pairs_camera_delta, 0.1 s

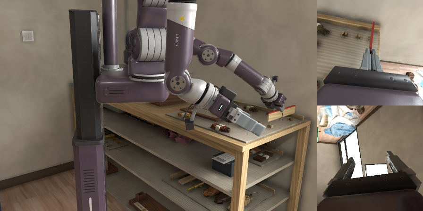R 238 45 729, 86 49 15, -3 -23 97, 94. L 590 14 1362, 62 47 63, 61 21 -76, 5. Base. Camera 1277, 1 -97 -25

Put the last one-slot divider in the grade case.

R: position x=+0 y=+0 z=+0 | L: position x=-4 y=-42 z=-4 rotation rx=-0.3 ry=-0.4 rz=+0.4 grip=-5
